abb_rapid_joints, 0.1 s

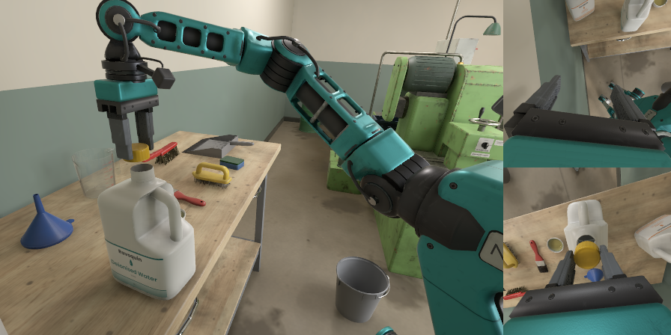R joints -20 128 20 67 -55 98 -138, 421 -511 307, 1 0 -100, 75 66 1, 47. L joints 159 19 -102 85 -38 83 5, 335 -12 477, 35 -29 -89, -86 -47 -18, 94. Torso joints 220. Camera 471 9 484, -46 -79 -40, -87 48 4
T_ROB_R: MoveAbsJ [-20.5,128.0,19.6,67.2,-55.3,98.1,-138.4], vmax, fine, tool0;
T_ROB_R: g_MoveTo 46.8;
T_ROB_L: MoveAbsJ [159.2,18.6,-102.3,85.3,-38.3,83.2,4.5], vmax, fine, tool0;
T_ROB_L: g_MoveTo 94.0;
Set_torso [219.6];

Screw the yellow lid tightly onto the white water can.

T_ROB_R: MoveAbsJ [-19.5,127.3,19.2,69.1,-55.6,97.6,-137.3], vmax, fine, tool0;
T_ROB_R: g_MoveTo 36.8;
